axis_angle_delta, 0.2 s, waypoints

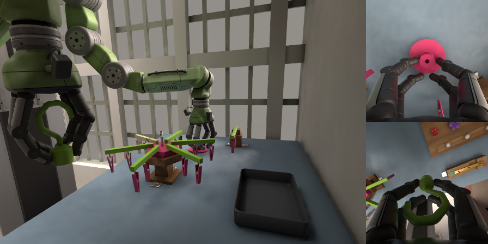R 488 -128 180, 0 0 -100, -9 -100 0, 24, tips 19 -20 147, 18 20 147, -18 9 143, -18 -10 144. L 449 386 22, 0 0 -100, 25 97 0, 34, tips 18 25 147, 18 -24 147, -18 -13 143, -18 13 143. Base. Camera 837 -264 283, -57 79 -21, 81 58 -5

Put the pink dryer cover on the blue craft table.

right position: 0.0 0.0 0.0; gripper: 0.9; thumb: 0.0 0.8 -0.2; index: -0.2 -1.1 -0.4; middle: 0.0 0.0 0.0; ring: 0.0 0.0 -0.1
left position: 0.0 0.0 1.0; rotation: -0.21 -0.84 0.49 0.3; gripper: 3.7; thumb: 0.0 0.2 0.0; index: 0.0 -0.2 0.0; middle: 0.0 -1.2 0.4; ring: 0.0 1.2 0.4
base: 0.0 0.0 0.0
